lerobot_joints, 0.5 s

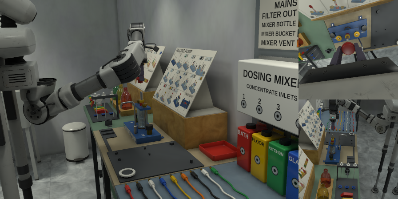R joints 28 111 -68 92 -67 110 -109, 686 177 278, 0 0 -100, 0 -100 0, 38. Torso joints 551. Base. Camera 315 -1135 485, 29 93 -23, 95 -31 -5
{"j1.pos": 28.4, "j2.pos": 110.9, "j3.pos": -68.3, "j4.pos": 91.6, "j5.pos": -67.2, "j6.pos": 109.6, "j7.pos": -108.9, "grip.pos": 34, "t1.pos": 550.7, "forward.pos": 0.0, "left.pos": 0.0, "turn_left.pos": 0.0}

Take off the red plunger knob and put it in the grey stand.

{"j1.pos": 44.1, "j2.pos": 111.8, "j3.pos": -62.2, "j4.pos": 102.2, "j5.pos": -61.2, "j6.pos": 110.3, "j7.pos": -111.2, "grip.pos": 0, "t1.pos": 549.2, "forward.pos": -0.1, "left.pos": 0.0, "turn_left.pos": 0.0}
